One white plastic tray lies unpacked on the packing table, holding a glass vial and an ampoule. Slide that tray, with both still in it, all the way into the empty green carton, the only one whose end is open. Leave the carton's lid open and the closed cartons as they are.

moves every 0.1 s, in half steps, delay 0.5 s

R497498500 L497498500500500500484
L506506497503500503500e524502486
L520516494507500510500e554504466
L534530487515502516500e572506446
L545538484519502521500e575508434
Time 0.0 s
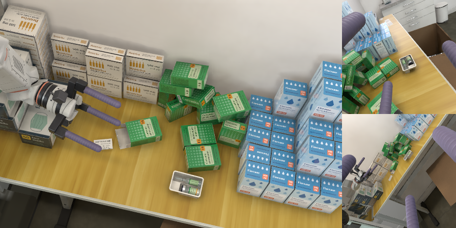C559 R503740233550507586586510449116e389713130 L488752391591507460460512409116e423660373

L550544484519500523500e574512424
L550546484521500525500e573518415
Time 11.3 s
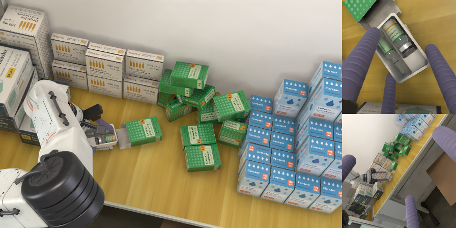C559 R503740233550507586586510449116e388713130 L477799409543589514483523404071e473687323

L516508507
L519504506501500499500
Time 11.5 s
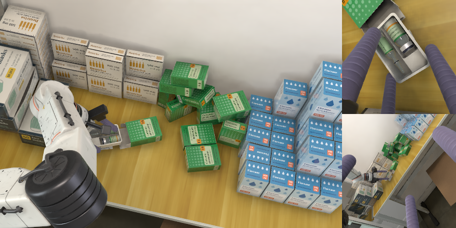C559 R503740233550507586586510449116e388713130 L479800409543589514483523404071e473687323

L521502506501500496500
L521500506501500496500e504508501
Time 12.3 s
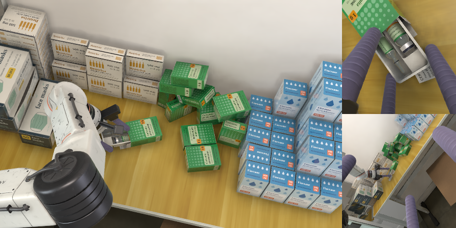C559 R503740233550507586586510449116e388713130 L488803412546588515484525404071e476690325

hold
hold
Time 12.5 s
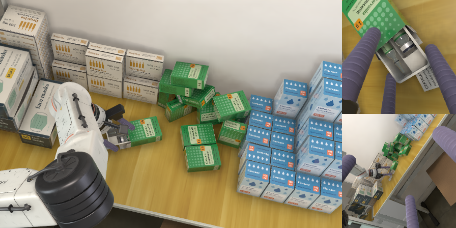C559 R503740233550507586586510449116e388713130 L491803413547587515484525405071e476691325

L499498501
hold
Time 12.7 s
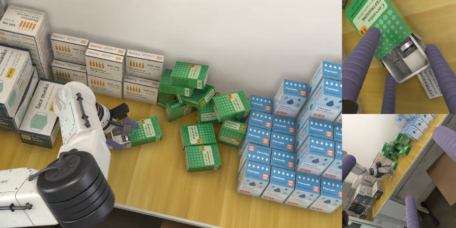C559 R503740233550507586586510449116e388713130 L494803414548586516484526405071e477691326

L499498501500500500514
L497498500500500500513
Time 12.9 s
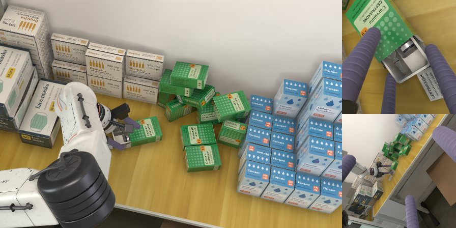C559 R503740233550507586586510449116e388713130 L494803414548586516484526405071e477692326

hold
hold
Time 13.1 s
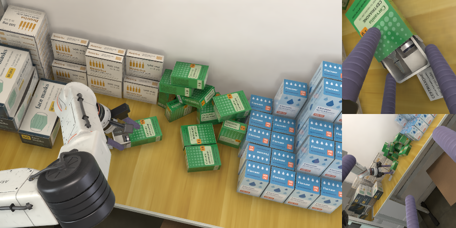C559 R503740233550507586586510449116e388713130 L494803414548586516484526405071e477691326

hold
L489496498501500493500
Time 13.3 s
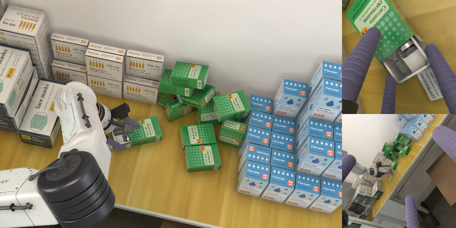C559 R503740233550507586586510449116e388713130 L494803414548586516484526405071e477691326

L476492494502500486500
L463490490505500480500
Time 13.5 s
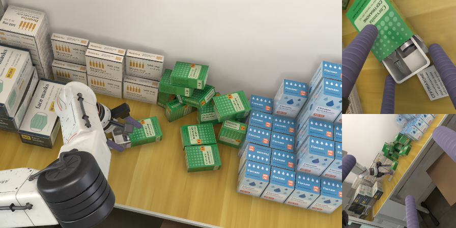C559 R503740233550507586586510449116e388713130 L494803414548586516484526405085e477691326

L456488489506502476500e489480536
L461490491503502479500e493484540
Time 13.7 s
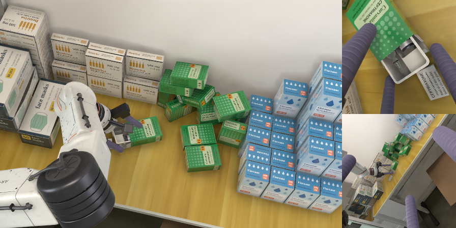C559 R503740233550507586586510449116e388713130 L494803414548586516484526405084e477691326

L473492494504500484500
L484496496503500491500
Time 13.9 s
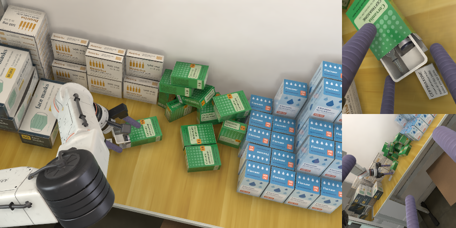C559 R503740233550507586586510449116e388713130 L492803413551585516485527405084e476691326

hold
hold
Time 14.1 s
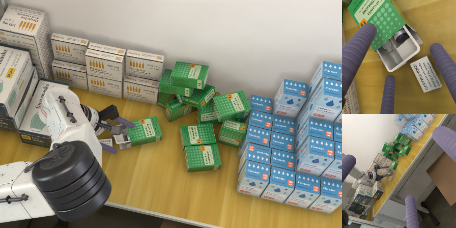C559 R503740233550507586586510449116e388713130 L488802412558580518487531406084e475688329

L501500501500500497460
L504502501500500497460
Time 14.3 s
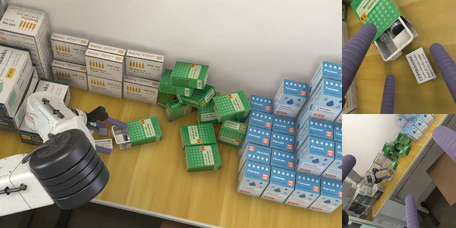C559 R503740233550507586586510449116e388713130 L484800411564574520490534406084e473685335

L504504501500500497460
L503502503501498496460
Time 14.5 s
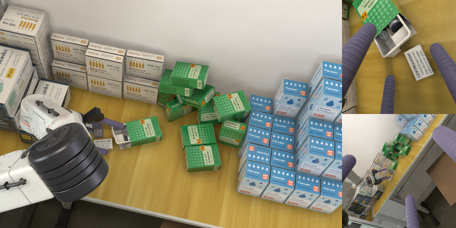C559 R503740233550507586586510449116e389713130 L483800411565573520490534407084e473685336

L503504503501498496470
L504506501
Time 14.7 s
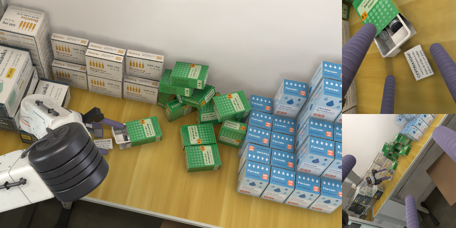C559 R503740233550507586586510449116e389713130 L484800411566573520490534407083e473685337

L506508503
L506512503
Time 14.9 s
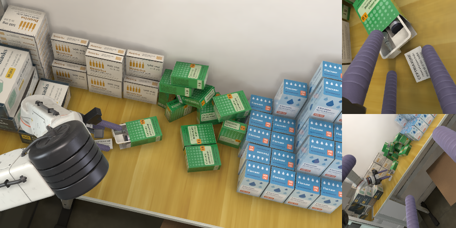C559 R503740233550507586586510449116e389713130 L484801411566572520490534407048e473685337

L510510504
L514506505
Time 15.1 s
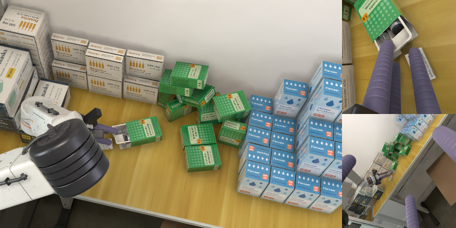C559 R503740233550507586586510449116e389713130 L485801411567571521492535407014e473685338

L519502506
L521500506e505508488
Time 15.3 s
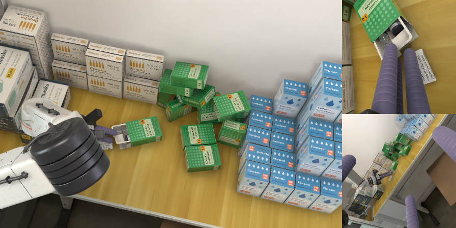C559 R503740233550507586586510449116e389713130 L485802411568571521492535407013e473686339

L520496505e505508486
L516492507e502504489
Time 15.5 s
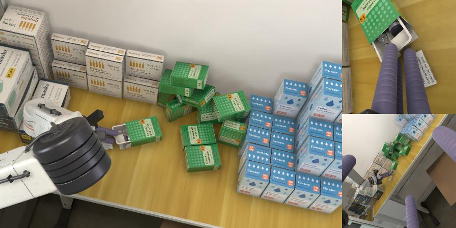C559 R503740233550507586586510449116e389713130 L487804412568571521492535407013e474687340

L507494504
hold
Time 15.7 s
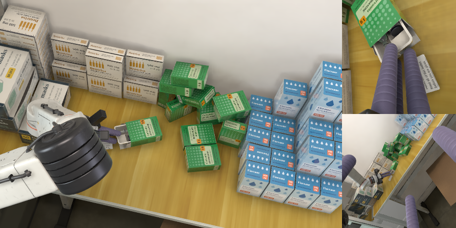C559 R503740233550507586586510449116e389713130 L488804412568571521492535407013e474687340

hold
hold
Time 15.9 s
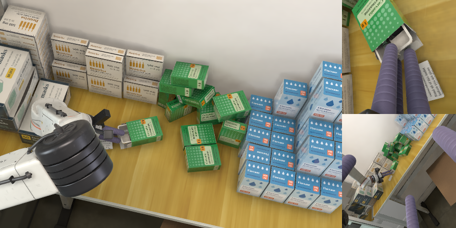C559 R503740233550507586586510449116e389713130 L491804413568571521492535407013e475688339

hold
L499498501500500500516
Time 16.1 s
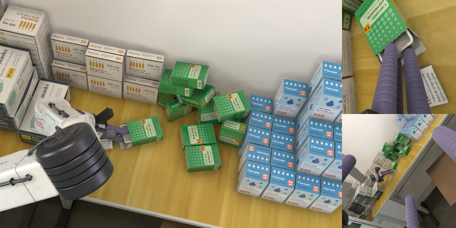C559 R503740233550507586586510449116e389713130 L493804413568571521492535407013e475688338

hold
hold
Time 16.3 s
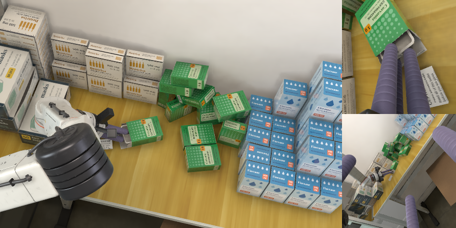C559 R503740233550507586586510449116e389713130 L493804413568571521492535407013e475688338

hold
L500498500
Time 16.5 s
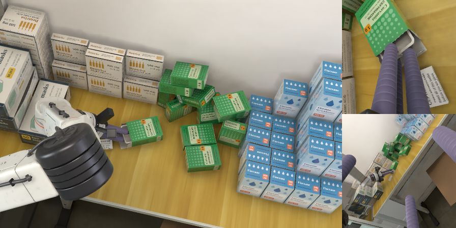C559 R503740233550507586586510449116e389713130 L493804413568571521492535407013e475688338

L509498503
L520498505
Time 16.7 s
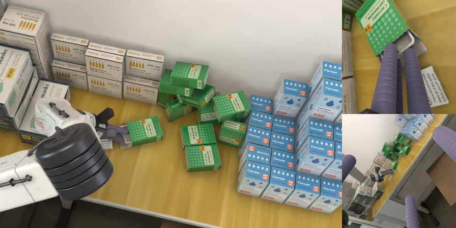C559 R503740233550507586586510449116e389713130 L493804413567571521492535407029e475688338

L523500508
L520500508
L517498505
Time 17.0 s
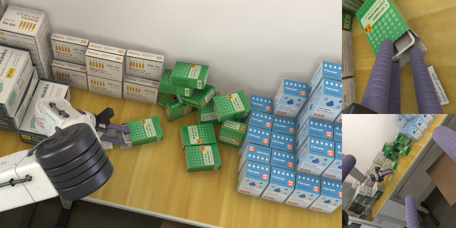C559 R503740233550507586586510449116e389713130 L493804413567571521492535407029e475688337

L513498504
L507498504
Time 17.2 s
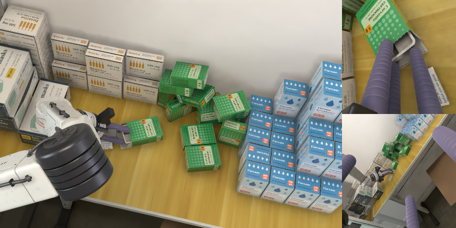C559 R503740233550507586586510449116e389713130 L494803414568571521492535407029e475688337

L503498503e504508496
L491494497e501502493
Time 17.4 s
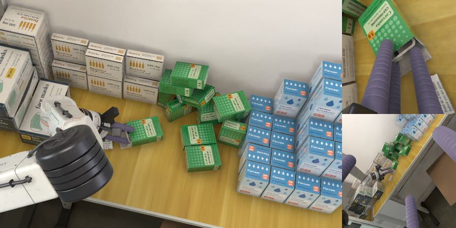C559 R503740233550507586586510449116e389713130 L496803414567571521492535407029e475688337

L479488494e496494493
L471476493499502501500e488486489
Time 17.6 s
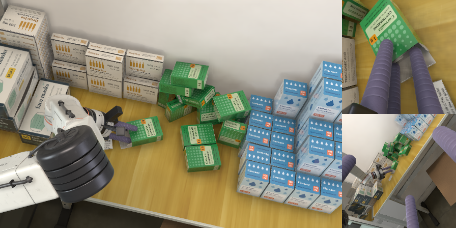C559 R503740233550507586586510449116e389713130 L498803415567571521492535407029e475688337

L470470494499502504500
L477472495499500504500
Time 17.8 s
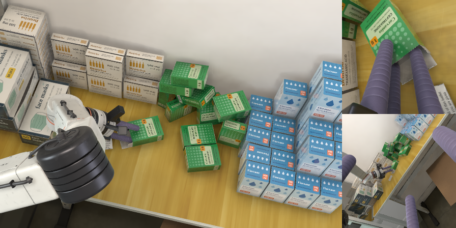C559 R503740233550507586586510449116e389713130 L500803415567571521492535407029e476688337

L483478495
L489488498
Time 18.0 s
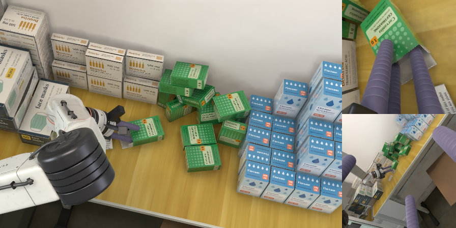C559 R503740233550507586586510449116e388713130 L499803415567571521492535407029e476689336

hold
L499498501
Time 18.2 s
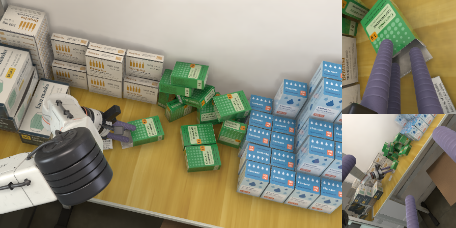C559 R503740233550507586586510449116e388713130 L496801414567571520491535407029e474687335

hold
hold
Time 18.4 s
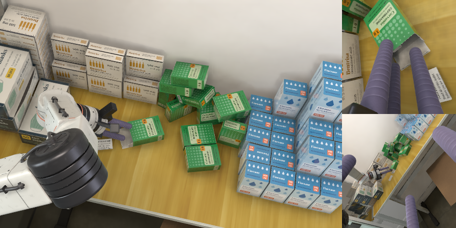C559 R503740233550507586586510449116e388713130 L493797413566573520491534406029e472684332

hold
hold
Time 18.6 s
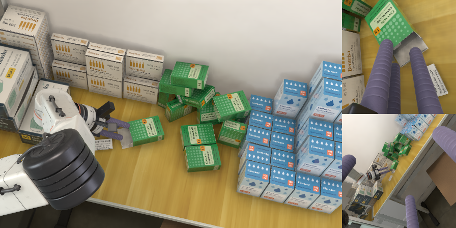C559 R503740233550507586586510449116e388713130 L492796413566573520491534406029e472684332

L500498500
hold
L499500499
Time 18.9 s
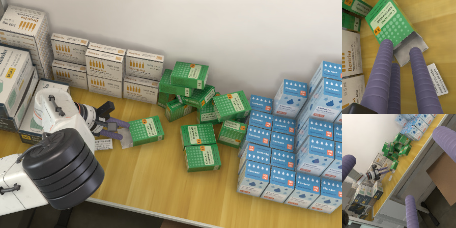C559 R503740233550507586586510449116e388713130 L492796413566573520491534406029e472683332

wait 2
L496478493499496507540
L492456488496492513540e479486429
L491438481495488517540e467484412
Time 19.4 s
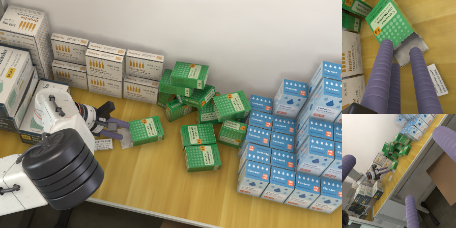C559 R503740233550507586586510449116e388713130 L492796413566573520491534406029e472683332

L488436481494488519540e461482409
L490446485495490514540e466490430
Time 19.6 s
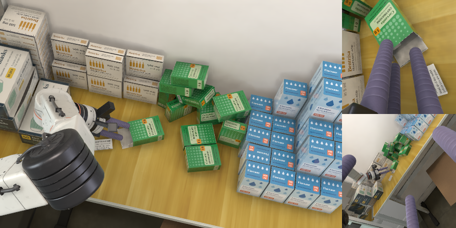C559 R503740233550507586586510449116e388713130 L492796413566573520491534406029e472683332

L493462490498492511540e477498451
L496480496499496507517e489500474
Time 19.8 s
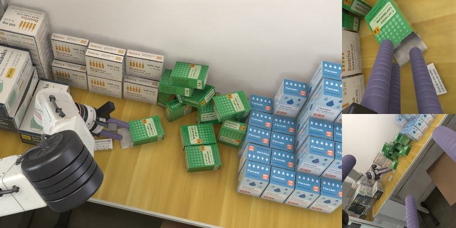C559 R503740234550507586586510449116e388713130 L492795412564574520491533406029e471682329

Le498502493
hold
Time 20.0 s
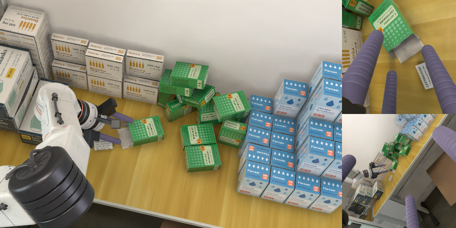C559 R503740233550507586586510449116e389713130 L491788410558578521493531405069e467680319

hold
hold
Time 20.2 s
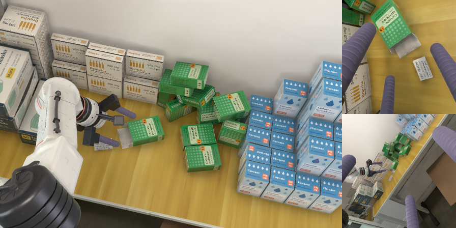C559 R503740233550507586586510449116e389713130 L490782408553582522495529404099e463679311

hold
hold
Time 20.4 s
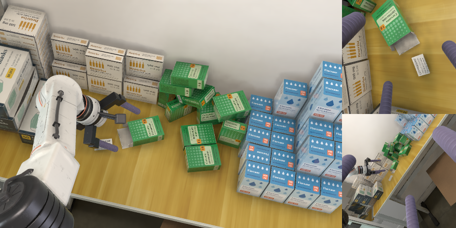C559 R503740233550507586586510449116e389713130 L490779407550584523496528404116e462679308

hold
hold
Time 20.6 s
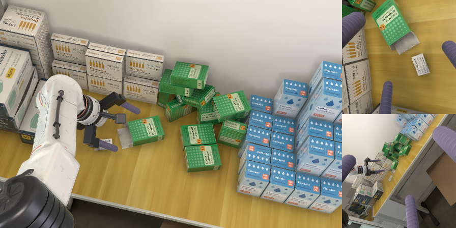C559 R503740233550507586586510449116e389713130 L490779408550584522496528404116e462679308

hold
hold
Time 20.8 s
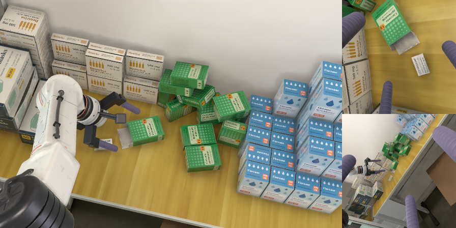C559 R503740233550507586586510449116e389713130 L490779408550584522496528404116e462679308

hold
hold
